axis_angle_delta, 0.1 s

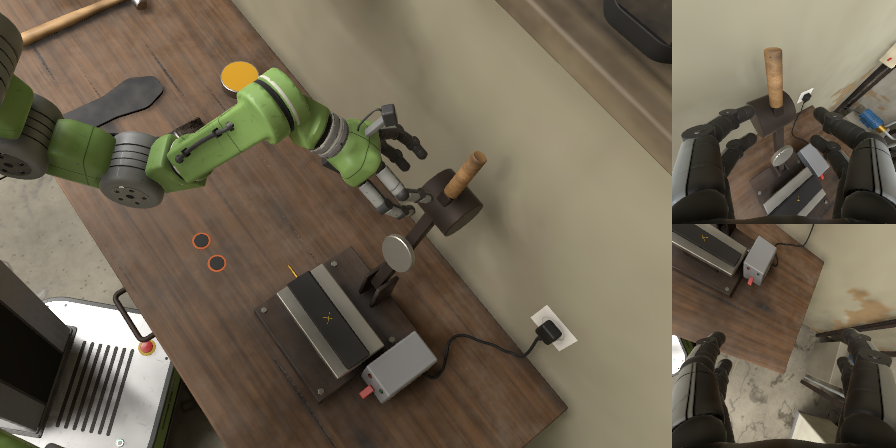R 624 -240 304, 46 33 -82, 87 -34 35, 126, tips 18 -74 147, 18 74 147, -18 74 147, -18 -74 147. L 674 229 426, 83 5 -55, 16 -97 16, 64, tips 18 40 147, 18 -40 146, -18 -41 147, -18 41 146. Camera 547 -253 1248, 3 43 -90, 98 15 10

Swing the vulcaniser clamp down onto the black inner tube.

right position: 0.0 0.0 0.0
left position: 1.6 1.6 2.7; rotation: -0.09 0.03 1.00 3.9; gripper: 6.5; thumb: 0.0 0.0 0.0; index: 0.0 0.0 0.0; middle: 0.0 0.0 0.0; ring: 0.0 -0.1 0.0
